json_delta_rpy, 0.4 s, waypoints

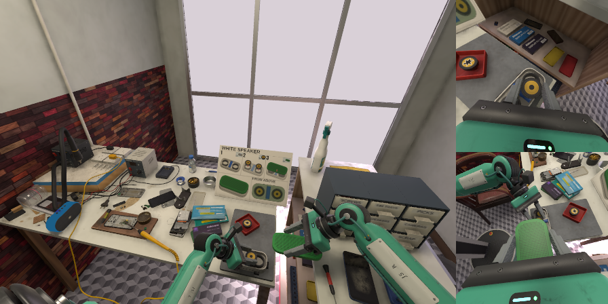R 574 57 238, -18 66 -73, 97 26 0, 71. L 568 174 85, 53 -54 -65, -71 -70 0, 43. Base. Camera 135 42 813, 76 40 -52, 46 -89 0

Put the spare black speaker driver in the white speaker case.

{"right": {"position": {"x": 0.0, "y": -0.1, "z": 0.2}, "grip": 0.56}, "left": {"position": {"x": 4.6, "y": -5.6, "z": -0.7}, "grip": 0.30}, "base": {"forward": 0.0, "left": 0.2, "turn_left": 0.0}}
